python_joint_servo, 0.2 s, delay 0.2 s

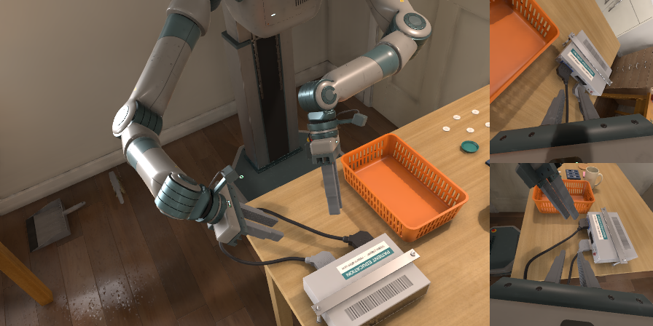R joints 45 53 -27 74 -83 89 -68, 662 -425 126, 17 63 -75, 97 -26 0, 30. L joints 71 -11 -82 73 -143 76 132, 684 -270 111, 55 -24 -80, 56 -60 57, 33. Torso joints 715. Camera 1153 -653 914, -65 25 -72, 49 86 -14
right.servo_j([0.790, 0.928, -0.479, 1.290, -1.448, 1.554, -1.187])
right.gripper.move(0.030)
left.servo_j([1.245, -0.198, -1.440, 1.282, -2.497, 1.333, 2.311])
left.gripper.move(0.033)
torso.move(0.715)

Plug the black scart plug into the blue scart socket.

right.servo_j([0.791, 0.928, -0.479, 1.291, -1.448, 1.555, -1.185])
left.servo_j([1.303, -0.206, -1.414, 1.325, -2.448, 1.401, 2.326])
